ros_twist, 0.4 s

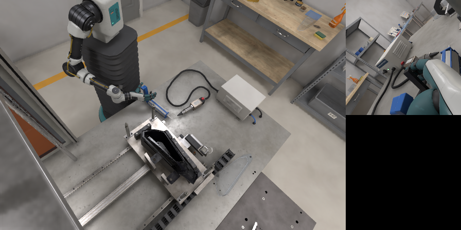R 357 -106 131, 21 98 -3, 98 -21 0, 96, tips 15 -16 121, 22 112 120, 4 110 123, -13 111 119, -27 105 102. Base. Camera 782 -808 1182, -15 49 -86, 88 46 11

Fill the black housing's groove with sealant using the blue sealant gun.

twist: {linear: {x: 0.000, y: 0.009, z: 0.003}, angular: {x: 0.00, y: 0.00, z: -0.05}}
gripper: {position: 0.096}
thumb: {thumb_x: 0.000, thumb_y: -0.010, thumb_z: -0.003}
index: {index_x: 0.000, index_y: 0.012, index_z: -0.005}
middle: {middle_x: 0.000, middle_y: -0.043, middle_z: 0.002}
ring: {ring_x: 0.000, ring_y: -0.044, ring_z: 0.003}
little: {little_x: 0.000, little_y: -0.023, little_z: 0.011}
cmd_vel: {linear: {x: 0.000, y: 0.000}, angular: {z: 0.000}}
